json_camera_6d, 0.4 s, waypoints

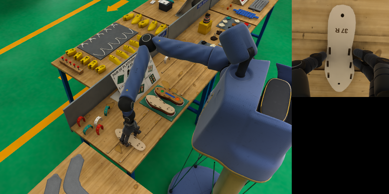R -103 282 1706, -1 66 75, -62 58 -52, 69, tips 0 -47 177, 15 43 178, -15 46 178. Base. Camera 1484, 0 -67 -74
{"arm": {"position": [-0.103, 0.282, 1.706], "rotation": [0.783, 0.468, -0.410, -0.622, 0.583, -0.523], "gripper": 0.069, "thumb": [0.000, -0.047, 0.177], "index": [0.015, 0.043, 0.178], "middle": [-0.015, 0.046, 0.178]}, "base": [0.000, 0.000, 0.000]}

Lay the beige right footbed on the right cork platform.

{"arm": {"position": [-0.103, 0.284, 1.708], "rotation": [0.783, 0.468, -0.409, -0.622, 0.582, -0.524], "gripper": 0.055, "thumb": [0.000, -0.041, 0.176], "index": [0.015, 0.041, 0.177], "middle": [-0.015, 0.040, 0.177]}, "base": [0.000, 0.000, 0.000]}
